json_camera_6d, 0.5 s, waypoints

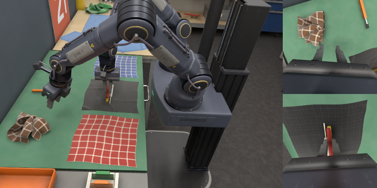R -162 -17 1077, -8 79 61, -100 -5 -6, 13. L -346 32 880, -41 63 66, 35 -56 75, 35. Base. Camera 1443, 7 -79 -61
{"right": {"position": [-0.162, -0.017, 1.077], "rotation": [0.018, 0.615, -0.788, -0.997, -0.049, -0.060], "gripper": 0.013}, "left": {"position": [-0.346, 0.032, 0.880], "rotation": [-0.842, -0.540, -0.009, 0.352, -0.562, 0.749], "gripper": 0.035}, "base": [0.000, 0.000, 0.000]}

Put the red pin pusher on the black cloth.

{"right": {"position": [-0.163, -0.015, 1.080], "rotation": [0.018, 0.615, -0.788, -0.997, -0.049, -0.060], "gripper": 0.000}, "left": {"position": [-0.346, 0.031, 0.881], "rotation": [-0.842, -0.540, -0.009, 0.352, -0.561, 0.749], "gripper": 0.035}, "base": [0.000, 0.000, 0.000]}
